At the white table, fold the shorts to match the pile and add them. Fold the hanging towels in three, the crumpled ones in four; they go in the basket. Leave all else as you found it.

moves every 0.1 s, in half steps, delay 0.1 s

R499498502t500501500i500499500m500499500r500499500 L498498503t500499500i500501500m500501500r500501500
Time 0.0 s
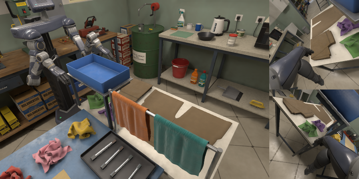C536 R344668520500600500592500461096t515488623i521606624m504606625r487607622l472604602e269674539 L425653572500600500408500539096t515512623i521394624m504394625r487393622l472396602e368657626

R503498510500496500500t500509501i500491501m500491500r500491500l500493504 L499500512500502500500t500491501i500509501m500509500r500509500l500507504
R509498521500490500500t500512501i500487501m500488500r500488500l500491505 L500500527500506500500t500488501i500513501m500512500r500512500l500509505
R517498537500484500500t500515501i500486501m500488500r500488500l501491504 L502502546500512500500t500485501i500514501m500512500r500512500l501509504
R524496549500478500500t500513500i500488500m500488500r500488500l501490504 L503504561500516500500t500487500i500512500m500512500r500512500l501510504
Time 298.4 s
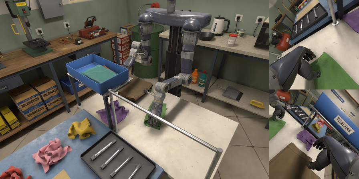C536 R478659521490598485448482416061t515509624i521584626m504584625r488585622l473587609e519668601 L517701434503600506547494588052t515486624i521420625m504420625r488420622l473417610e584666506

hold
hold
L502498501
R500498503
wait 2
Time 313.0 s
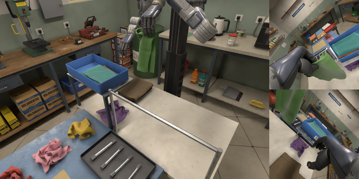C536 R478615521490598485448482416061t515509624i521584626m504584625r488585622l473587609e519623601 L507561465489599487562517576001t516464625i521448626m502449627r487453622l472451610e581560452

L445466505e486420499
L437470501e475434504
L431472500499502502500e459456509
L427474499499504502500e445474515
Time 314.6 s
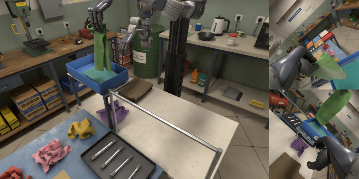C536 R478615521490598485448482416061t515509624i521584626m504584625r488585622l473587609e519623601 L445550450489599487566517573001t516464625i521448626m502449627r487453622l472451610e542535468

L465536467
L477538474
L487532481
L494516491
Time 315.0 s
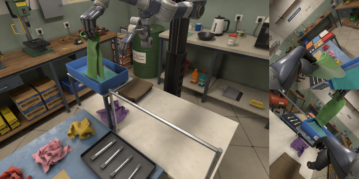C536 R478615521490598485448482416061t515509624i521584626m504584625r488585622l473587609e519623601 L438558443489599487566517573001t516464625i521448626m502449627r487453622l472451610e536538473

hold
L503498502
hold
hold
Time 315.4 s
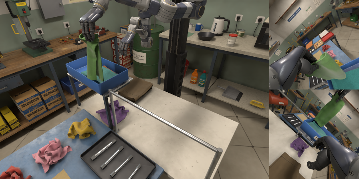C536 R478614521490598485448482416061t515509624i521584626m504584625r488585622l473587609e519623601 L437559443488598487566517573001t516464625i521448626m502449627r487453622l472451610e535539474

hold
L504498501
L506498502
hold
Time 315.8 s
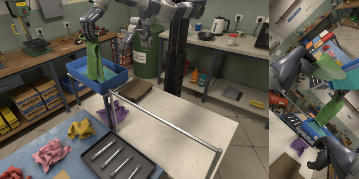C536 R478615521490598485448482416061t515509624i521584626m504584625r488585622l473587609e519623601 L437559443488598487566518573001t516464625i521448626m502449627r487453622l472451610e535539473

hold
hold
hold
hold
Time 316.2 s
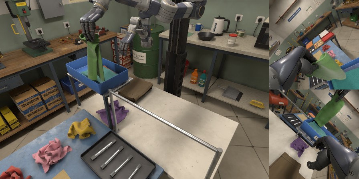C536 R478614521490598485448482416061t515509624i521584626m504584625r488585622l473587609e519623601 L437559443488598487566518573001t516464625i521448626m502449627r487453622l472451610e536539473

hold
hold
hold
hold
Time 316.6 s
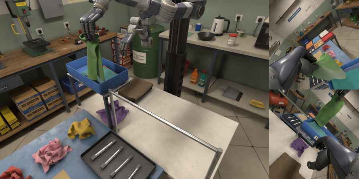C536 R478614521490598485448482416061t515509624i521584626m504584625r488585622l473587609e519623601 L437559443488598487566518573001t516464625i521448626m502449627r487453622l472451610e536539473

hold
hold
hold
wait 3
L501506506
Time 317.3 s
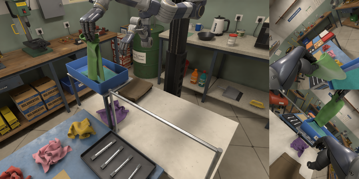C536 R478614521490598485448482416061t515509624i521584626m504584625r488585622l473587609e519623601 L437559443488598487566518573001t516464625i521448626m502449627r487453622l472451610e536539473

L500514510501498498500
L504522515504496498500
L510526520
L520528524501498498500
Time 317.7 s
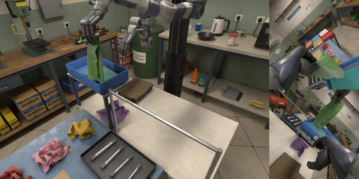C536 R478614521490598485448482416061t515509624i521584626m504584625r488585622l473587609e519623601 L437563445490599488564516575001t516464625i521448626m502449627r487453622l472451610e535540473

L524528528501498498500e518512481
L527526527501498498500e515514483
L526526529e513520485
L525526530504500498500e518520486
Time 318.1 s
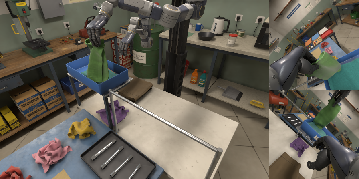C536 R478615521490598485448482416061t515509624i521584626m504584625r488585622l473587609e519623601 L442569450491599489563515576001t516464625i521448626m502449627r487453622l472451610e539544469

L523526529
L523526529501502498500
L526526529501502498500
L526526529502502497500
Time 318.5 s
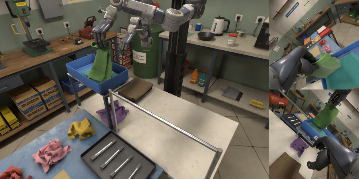C536 R478615521490598485448482416061t515509624i521584626m504584625r488585622l473587609e519623602 L447575457492599490564513576001t516464625i521448626m502449627r487453622l472451610e543548466

L524528528
L523528526501502498500
L521530525503502500500
L521530525504502498500e509514494
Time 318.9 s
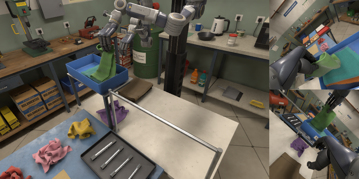C536 R478614521490598485448482416061t515509624i521584626m504584625r488585622l473587609e519623601 L452582462493599492565511575001t516465625i521448626m502449627r487453622l472451610e546553464

L521532525e512514494
L522530524501502498500
L522532524
L519532521502500497500
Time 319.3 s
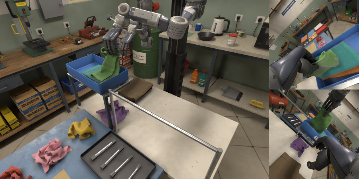C536 R478614521490598485448482416061t515509624i521584626m504584625r488585622l473587609e519623601 L456589467494600493566509574001t516465625i521448626m502449627r487453622l472451610e549557462

L516528519
L513522517501502498500
L511516513
L507508507
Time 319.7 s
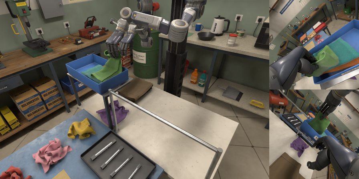C536 R478614521490598485448482416061t515509624i521584626m504584625r488585622l473587609e519623601 L459595471495600494567507574001t516465625i521448626m502449627r487453622l472451610e550561462

hold
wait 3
R502496501t500502500m500499500r500499500l500499500
R489484502498496499500t500506500i500496500m500495500r500495500l500495500
R476470502497490500500
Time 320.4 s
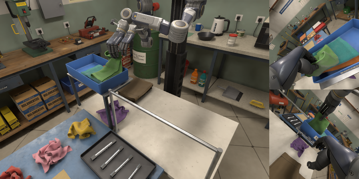C536 R478614521490598485448482416060t515509624i521584626m504584625r488585622l473587609e519623601 L459596471495600494567507574001t516465625i521448626m502449627r487453622l472451610e551562462

R461456499496484502500t500505500i500495500m500495500r500495500l500496500
R449448495496482502500t500504500i500495500m500495500r500495500l500496500
R441448489496480502500t500504500i500495500m500495500r500495500l500496500
R437452484495476504500t500504500i500495500m500495500r500495500l500496500
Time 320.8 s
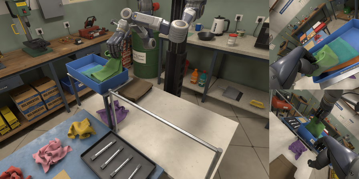C536 R470606521492598482457480412048t515516624i521579626m504578625r488578622l473581609e523620581 L460596471495600494567507574001t516465625i521448626m502449627r487453622l472451610e551562462

R438466477493476503500t500503500i500495500m500495500r500495500l500496500
R441480469493478503500t500503500i500494500m500495500r500494500l500496500
R439490461492478504500t500503500i500494500m500495500r500495500l500496500
R437494454492478504500t500504500i500494500m500495500r500494500l500496500
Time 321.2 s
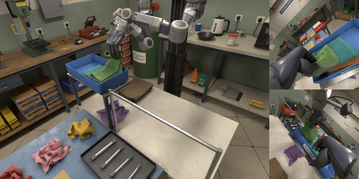C536 R456598515494597476473476407037t515520624i521572626m504571625r488572622l473575609e513611560 L459596471495600494567507574001t516465625i521448626m502449627r487453622l472451610e551562462

R436496449492478501500i500494500m500495500r500494500l500495500e447460457
R435498443492478501500t499504500i500494500m500495500r500494500l500495500e448458460
R439500441492478501500t499504500i500494500m500495500r500494500l500495500e446458468
R443500442492480501500t500504500i500494500m500495500r500494500l500495500
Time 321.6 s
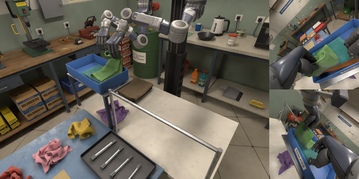C536 R442597503498595470490470405026t515524624i521564626m504565625r488564622l473570609e502603550 L459596471495600494567507574001t516465625i521448626m502449627r487453622l472451610e551562462

R451504442492480501500t500504500i500494499m500495500r500494500l500495500
R459510441492482501500t500504500i500494499m500495500r500494500l500495500
R471522437490482500500t500504500i500495500m500495500r500494500l500495500
R480532432490482500500t500505500i500496500m500495500r500494500l500494500
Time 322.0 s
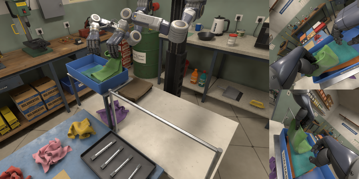C536 R430599490503593465505465407014t515529624i521557625m504558625r488556622l472563609e490594547 L459596471495600494567507574001t516465625i521448626m502449627r487453622l472451610e551562462

R490540429493484500500t500505500i500496500m500495500l500494500
R498540432494486501500t500505500i500496500m500495500l500494500
R502534447496490499500t500505500l500495500
R505526462496492499500t500505500
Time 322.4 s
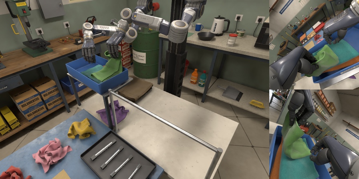C536 R426606474508591460517459410003t515534624i521552626m504552625r488551622l472556609e483588546 L459596471495600494567507574001t516465625i521448626m502449627r487453622l472451610e551562462

R504516481t500505500
Rt500505500
Rt500502500
Rt501511496i499494498m500497499
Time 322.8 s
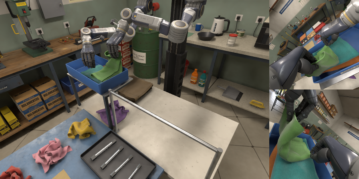C536 R426610469510591459521458412000t515539625i521551626m504550625r488551622l472553609e481586545 L459596471495600494567507574001t516465625i521448626m502449627r487453622l472451610e551562462

R504498501t503524489i499487494m501494497
Rt504527486i499484492m501493496
R504498501t502517493i499489495m500496498
R504498501t501506497i500493497m500499499
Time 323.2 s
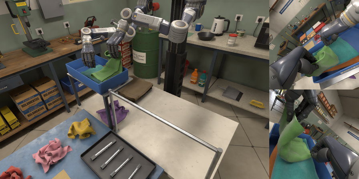C536 R427610469510591459520458412000t514545623i520551626m504549625r488551622l472553609e481586545 L459596471495600494567507574001t516465625i521448626m502449627r487453622l472451610e551562462

R504498501t501498500i502497499m500501500
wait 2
R503498502
R504500501
R506502499
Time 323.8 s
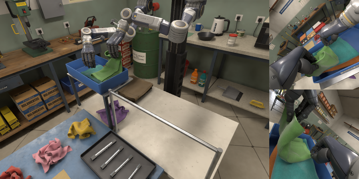C536 R427610469510591459520458412000t515542623i521552626m504550625r488551622l472553609e481586545 L459596471495600494567507574001t516465625i521448626m502449627r487453622l472451610e551562462

R506506495m500499500
R509510491
R510512490
R510514490
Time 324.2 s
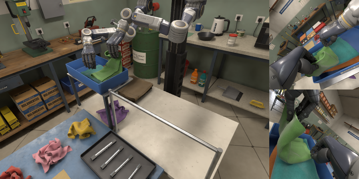C536 R428611467510591459520458412000t515541623i521551626m504549625r488551622l472553609e481586545 L459596471495600494567507574001t516465625i521448626m502449627r487453622l472451610e551562462

R510514490
R510516493
R509518494
R511520495
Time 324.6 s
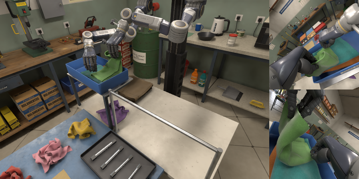C536 R429615464510591459520458412000t515541623i521551625m504549625r488551622l472553609e482587545 L459596471495600494567507574001t516465625i521448626m502449627r487453622l472451610e551562462

R511518495t501506498i500493498m500497499r500496500l500497500
R511514495t503521491i499485494m500494497l500496500
R513508492t505533482i498478490m501490495
R517504490t506535480i495478489
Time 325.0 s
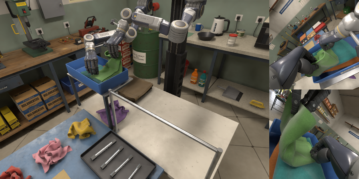C536 R431619463510591459520458412000t515543623i523549625m504548624r487548622l472550610e483588545 L459596471495600494567507574001t516465625i521448626m502449627r487453622l472451610e551562462

R521502488t506530482i495481490
R521500488i496479489m501490494
R520500490
R519502491m502489494e509494491
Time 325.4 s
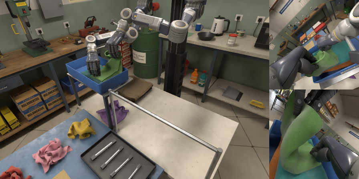C536 R435620460510591459520458412000t513549621i521547625m503548625r488547622l472549609e485589545 L459596471495600494567507574001t516465625i521448626m502449627r487453622l472451610e551562462

R516502492
R513498492 L503500502
R510498497
Rt507528483
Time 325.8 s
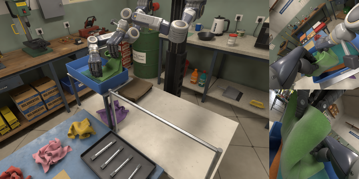C536 R438621457510591459520458412000t513550621i522546624m502548624r488547622l472549609e488589543 L460596471495600494567507574001t516465625i521448626m502449627r487453622l472451610e551562462

R503500502
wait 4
R501498506
hold
hold
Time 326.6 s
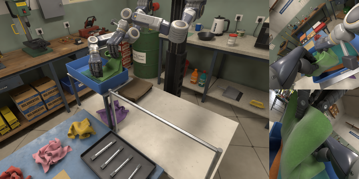C536 R438621457510591459520458412000t513550621i522547624m502548625r488547622l472549609e488589543 L460596471495600494567507574001t516465625i521448626m502449627r487453622l472451610e551562462

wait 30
R502496504 L502496501
R497482508t506521488i497486493m503493496r499504500l499504501 L500492500
R489464515t503497500i499504500m501510501r498515501l497515502 L498484496
R482448524t502472504i500526502m500526502r499527501l499527501 L495474494
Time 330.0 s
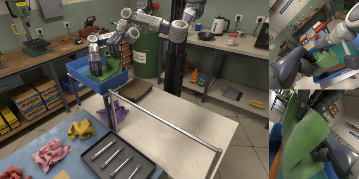C536 R437619458510591459520458412000t514550621i522547625m504549625r487549622l472551610e488589543 L459595471495600494567507574001t516465625i521448626m502449627r487453622l472451610e551561462

R478442534t502470504i499530501m500527502r500526501l501526499 L493464490e493476500
R478444548500502500500t502469503m501516500r501514499 L487454483499500502500e489472502
R477448565503506500500i499511499m501509499r501509498l502508498 L482446477e488468503
R483452581506512499500 L478440472498500503500e486464505
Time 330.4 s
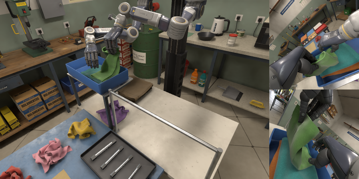C536 R432607467509591459519458411042t515519624i521577626m504575626r487576622l472579610e486588543 L457586467495600494567508574001t516465625i521448626m502449627r487453622l472451610e549557462

R490458592507518500500 L476434468495500504500
R504466597509520501500 L478432469494500505500
R518472595509520501500 L484434474494500505500
R532482582510522500500e536530511 L495436484496500505500
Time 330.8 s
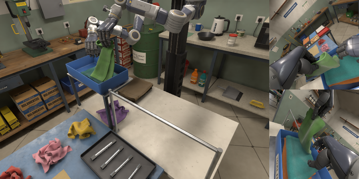C536 R430598487503593463507463408049t515515624i521579626m504579626r487580621l473582609e489593546 L451573460492599491566512574001t516464625i521448626m502449627r487453622l472451610e546549463

R547492571508522499500e546532511 L504438491496500505500
R564498566508522499500 L518436496
R574500566511524498500 L530434500496500502500
R578500566511526498500 L539436504e519470491
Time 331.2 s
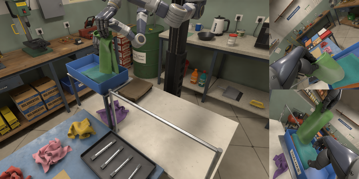C536 R441597502497595469491468406049t515515624i521579626m504579626r487580621l473582609e500601549 L452559458490599489566515574001t516464625i521448626m502449627r487453622l472451610e546543464

R578502566510524497500 L545444506498500503500e524474488
R571502556510522497500 L548460505e528482486
R561504542507518497500 L551476505497502500500
R554508527504516498500 L559490501497502498500
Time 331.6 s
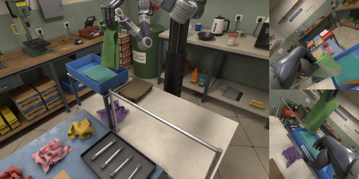C536 R457597515493597476473475407050t515515624i521579626m504579626r487580621l473582609e512610558 L462548459488598487565518573001t516464625i521448626m502449627r487453622l472451610e552537461

R551512518504514498500 L569498500498502496500
R553514512504512498500 L582504503495502494500
R556518508503512500500 L591504504491504491500e561502477
R556522504503512500500 L598506504491504489500e567500479
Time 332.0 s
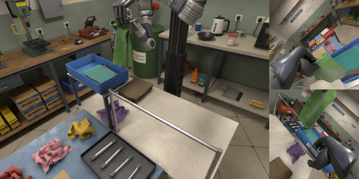C536 R468600519492597479463478410050t515515624i521579626m504579626r487580621l473582609e520616569 L478548458491598483567519572001t516464625i521448626m502449627r487453622l472451610e562538456

R553522502501510498500 L602506502489504487500e573502481
R547520497501506498500 L600508498489504487500e585482488
R539520494500506500500 L595510495488506486500e596472493
R531516491500504500500 L590512491489506485500e586486498
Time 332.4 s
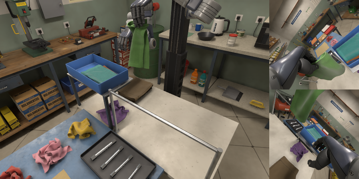C536 R479605518491598481457479412050t515515624i521579626m504579626r487580621l473582609e524621584 L500550457498597475571519568001t517464625i521448626m502449627r487453622l472451610e579537452

R525512489 L583514491491504486500e566514498
R520510490 L578520487489504487500e560524502
R514508491 L575526485487504488500e573512508
R514506491 L572534486485504487500e588500515
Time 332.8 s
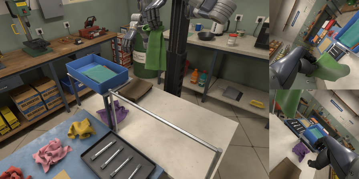C536 R484607515491598481456479413050t515515624i521579626m504579626r487580621l473582609e523622590 L519554454507594467575517564001t517464625i521448626m502449627r487453622l472451610e596538451

R516504492 L572544486485504487500e585504522
R512504494 L572552486486504485500t504458477
R509504494 L569556483486504485500
R509502494 L561556480485502487500
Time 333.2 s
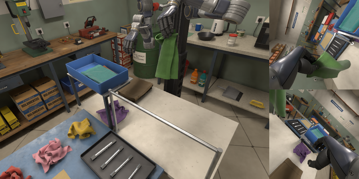C536 R486609513491598481456479413050t515515624i521579626m504579626r487580621l473582609e523622591 L535564449515589456579516559001t517464625i521448626m502449627r487453622l472451610e615541455

R508502496 L554556480487502488500
L542546486490504490500e554524532
R502500501 L530532492491502491500
L517514497
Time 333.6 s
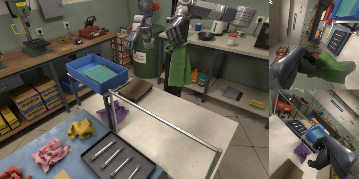C536 R488609512491598481456479413050t515515624i521579626m504579626r487580621l473582609e523623591 L546575444521583448581515556001t517464625i521448626m502449627r487453622l472451610e629548462

L504504501498500499500
hold
hold
hold
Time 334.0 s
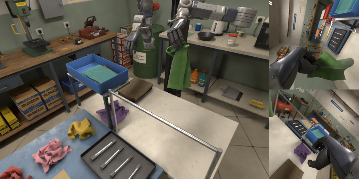C536 R488609512491598481456479413050t515515624i521579626m504579626r487580621l473582609e523623591 L547577444522582447581514556001t517464625i521448626m502449627r487453622l472451610e632549464

hold
L499496504
hold
hold
